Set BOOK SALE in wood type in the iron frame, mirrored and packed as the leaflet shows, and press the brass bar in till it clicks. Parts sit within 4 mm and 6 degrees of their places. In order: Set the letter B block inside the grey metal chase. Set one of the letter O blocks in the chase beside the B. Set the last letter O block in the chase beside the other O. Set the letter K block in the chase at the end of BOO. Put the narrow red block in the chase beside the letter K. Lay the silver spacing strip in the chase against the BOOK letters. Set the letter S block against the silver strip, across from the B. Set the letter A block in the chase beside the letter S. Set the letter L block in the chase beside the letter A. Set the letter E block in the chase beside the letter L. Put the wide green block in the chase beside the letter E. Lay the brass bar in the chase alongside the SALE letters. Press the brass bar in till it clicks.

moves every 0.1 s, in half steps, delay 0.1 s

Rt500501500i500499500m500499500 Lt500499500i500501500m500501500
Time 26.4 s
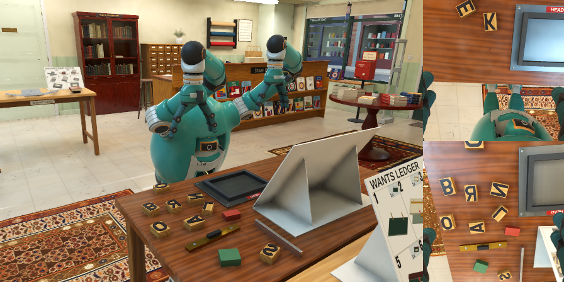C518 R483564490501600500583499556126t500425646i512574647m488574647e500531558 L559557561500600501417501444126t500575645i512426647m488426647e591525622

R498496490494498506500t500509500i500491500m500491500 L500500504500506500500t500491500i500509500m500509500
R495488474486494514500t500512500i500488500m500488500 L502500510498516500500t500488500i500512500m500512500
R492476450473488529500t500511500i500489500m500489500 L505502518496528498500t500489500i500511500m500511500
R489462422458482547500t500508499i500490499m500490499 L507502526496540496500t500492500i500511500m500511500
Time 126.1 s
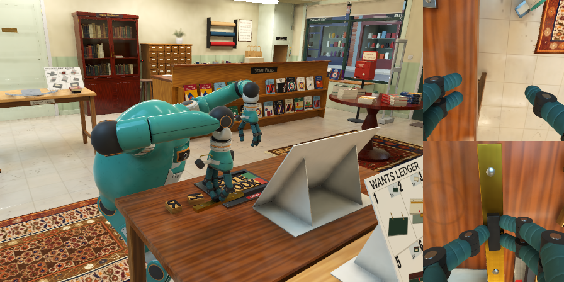C518 R505606465501600499436501577009t500487645i512513647m488513647e435557444 L541606599500600500442500582070t500544646i512457646m488457646e537556672

R524500633502502500500
R524500633502504500500
R522498633e597476533
R522498633502502500500e601472545
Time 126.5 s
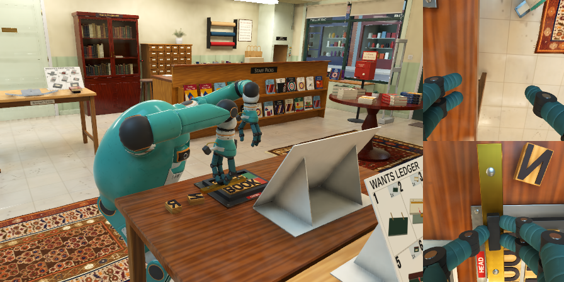C518 R509607497500600499438501578009t500487645i512513647m488513647e453554448 L541606599500600500442500582070t500544646i512457646m488457646e537556672

R524500633502502500500e606476558
R522506633e604478568
R520510625502502500500
R513526582
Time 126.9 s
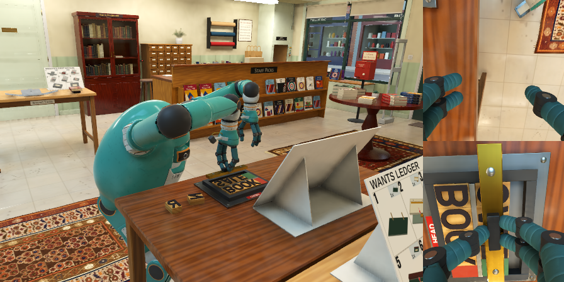C518 R513607522500600500439500579009t500487645i512513647m488513647e476548461 L541606599500600500442500582070t500544646i512457646m488457646e537556672

R507536536502502500500
R502528508
hold
R500500500
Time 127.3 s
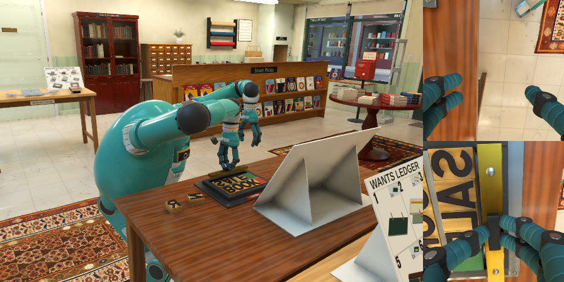C518 R515613537500600500440500580009t500487645i512513647m488513647e485549468 L541606599500600500442500582070t500544646i512457646m488457646e536556672

hold
R500500500
R500506500
R500514498
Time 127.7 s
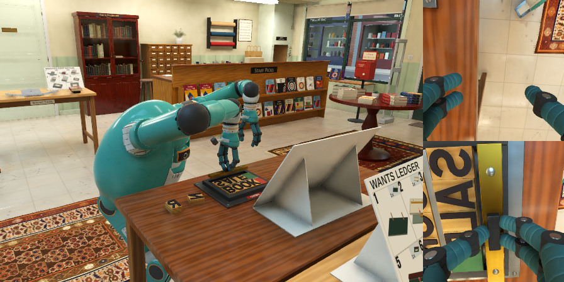C518 R515613537500600501440499580009t500487645i512513647m488513647e485550468 L541606599500600500442500582070t500544646i512457646m488457646e536556672

R500516498
R500510498
R502504498
R504502494
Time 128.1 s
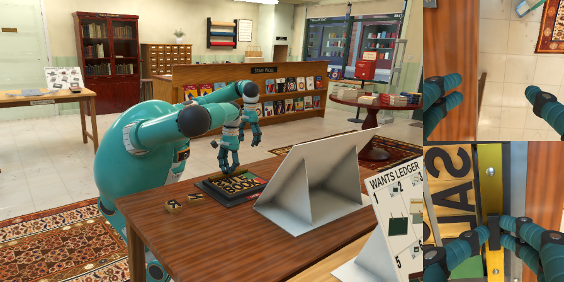C518 R515616537500600501440499580009t500487645i512513647m488513647e486551468 L541606599500600500442500582070t500544646i512457646m488457646e536556672

R506500494
R504500494
R502500496
R502500496502498500500
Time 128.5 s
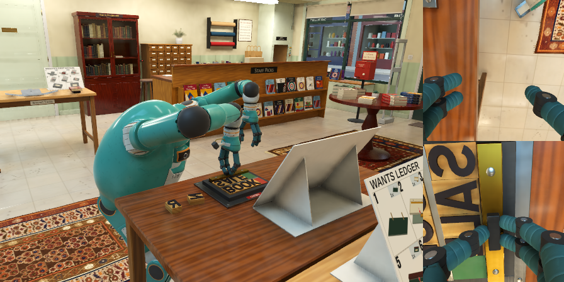C518 R516617536500600501440499580009t500487645i512513647m488513647e485552467 L541606599500600500442500582070t500544646i512457646m488457646e536556672

R500500498502498498500
R500500498502500496500
R498500496i500485494m500485493
R496498494
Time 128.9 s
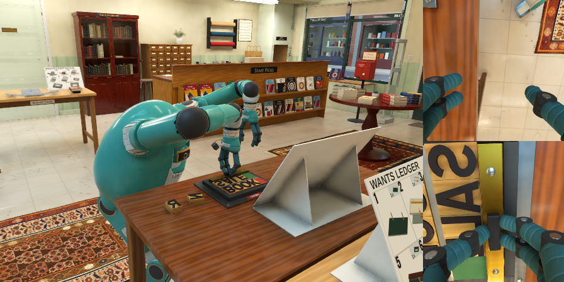C518 R516617535501600502439499579008t500488645i512514647m488513647e485552466 L541606599500600500442500582070t500544646i512457646m488457646e536556672

R496500496498500502500
hold
R500502500498500502500
R502502500498500502500
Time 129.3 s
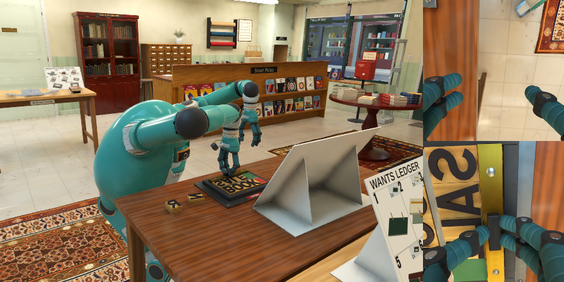C518 R515617535501600502439499580008t500488645i512514647m488514647e484552466 L541606599500600500442500582070t500544646i512457646m488457646e536556672

hold
hold
R502504500t500508497i500492497m500492497
Rt500499500i500499500m500499500
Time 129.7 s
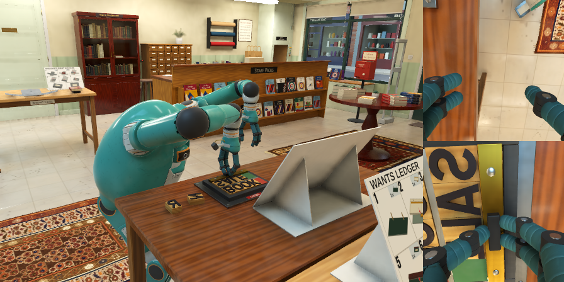C518 R515617535500600501439499580008t500488645i512514647m488514647e485552466 L541606599500600500442500582070t500544646i512457646m488457646e536556672

Rt500498500i500502500m500501500
Rt500497500i500503500m500503500
R500502500t500495500i500503499m500503499
R500500502t500493501i500504499m500504499
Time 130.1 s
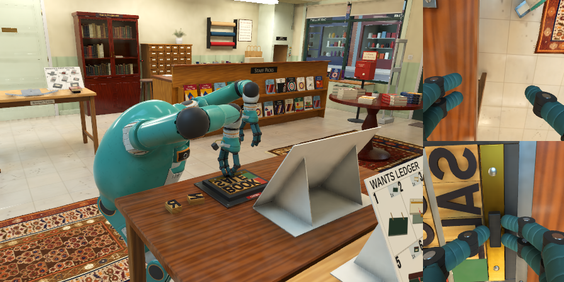C518 R516617535500600501439499580012t500487645i512517647m488516647e485552466 L541606599500600500442500582070t500544646i512457646m488457646e536556672

R498494506t500492501i500503499
R496492510498498500500t500493501m500502500
R491494516t500497500
R487498520498500502500t500500501
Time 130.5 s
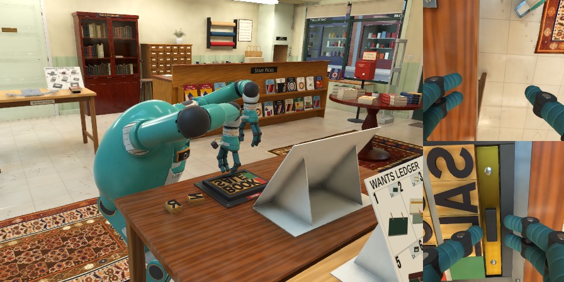C518 R515616537500600500439500579023t500479646i512520646m488519647e486551467 L541606599500600500442500582070t500544646i512457646m488457646e536556672

R487502516t500501500i500499500
R492506510500500500500t500501500
R496510504
R500514500
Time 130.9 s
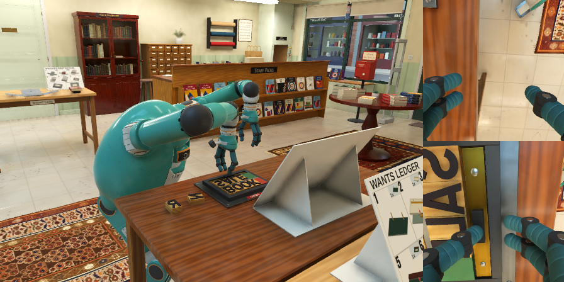C518 R513617539500600500439500579022t500479646i512519646m488519647e487551469 L541606599500600500442500582070t500544646i512457646m488457646e536556672

R500518500
R500526500
R498528502
R498528502t500498502
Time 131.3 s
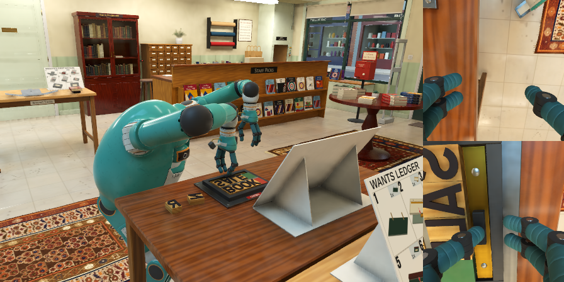C518 R513618539501600499439502579020t500482644i512519646m488520647e488551469 L541605599500600500442500582070t500544646i512457646m488457646e536556672

hold
Rt500497503
Rt500497504
Rt500496504
R498522502t500489504i500506500m500505500
R498502502t500478503i500515500m500514500
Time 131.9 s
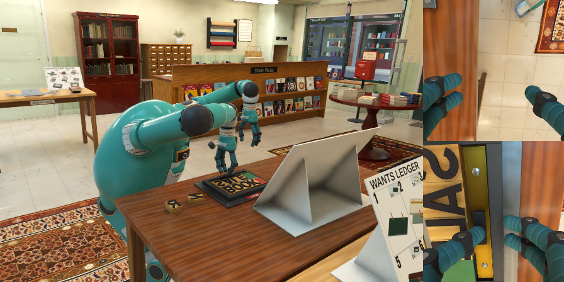C518 R513618539502600498439503579020t500482644i512519646m488520647e488551470 L541606599500600500442500582070t500544646i512457646m488457646e536556672

R498478502t500466501i500522500m500521500e492488500
R502456500t500456498i500526500m500526500e486476500
R498440496t500479498
R489428472t500496499
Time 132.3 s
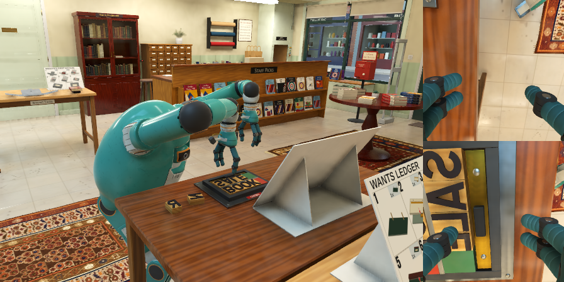C518 R513612539500600499439501579081t500445646i512542647m488542647e487548470 L541606599500600500442500582070t500544646i512457646m488457646e537557672

R480420447t500507501
R474418433
R474424431t500504500
R476438437
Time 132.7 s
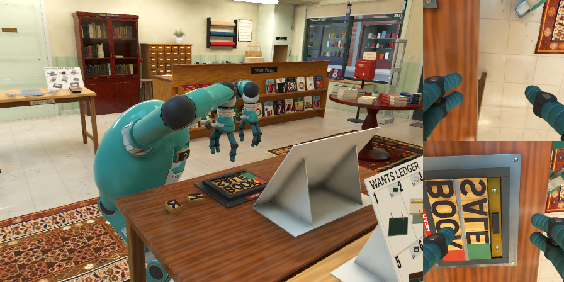C518 R509597530500600500439500579085t500447646i512549646m488549647e475544463 L541606599500600500442500582070t500544646i512457646m488457646e536556672

R478452443
R483466455
R489480470500500500500
R494490486
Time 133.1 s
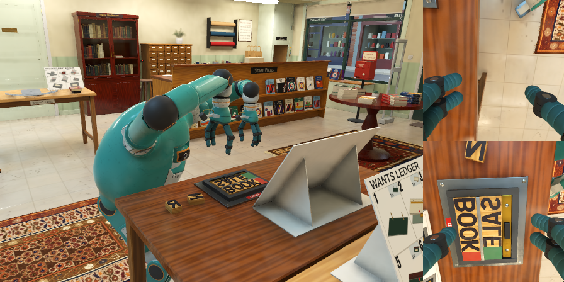C518 R505585517500600500439500579083t500449645i512549646m488550647e464543457 L541606599500600500442500582070t500544646i512457646m488457646e536556672

hold
hold
hold
hold
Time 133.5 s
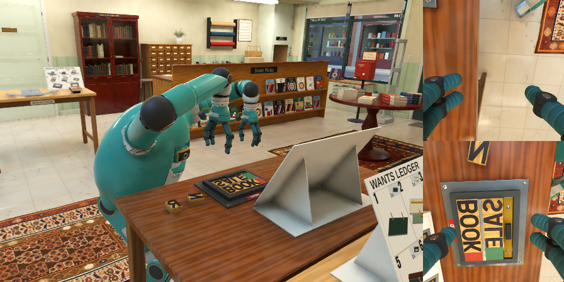C518 R504585516500600500439500579083t500449645i512549646m488550647e462543456 L541606599500600500442500582070t500544646i512457646m488457646e536556672

hold
hold
hold
hold
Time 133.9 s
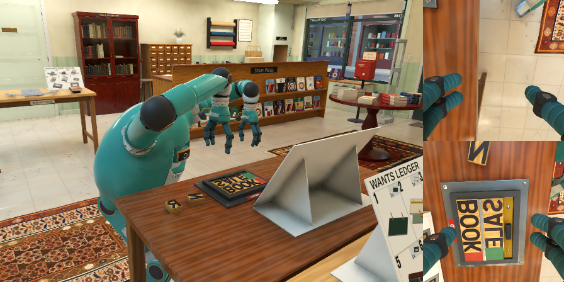C518 R504585516500600499439500579083t500449645i512549646m488550647e462543456 L541606599500600500442500582070t500544646i512457646m488457646e536556672

hold
hold
hold
hold
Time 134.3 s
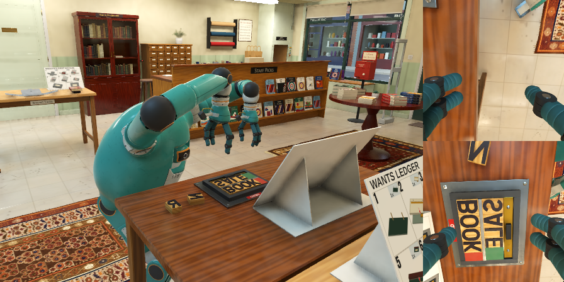C518 R504585516500600499439500579083t500449645i512549646m488550647e462543456 L541606599500600500442500582070t500544646i512457646m488457646e536556672

done
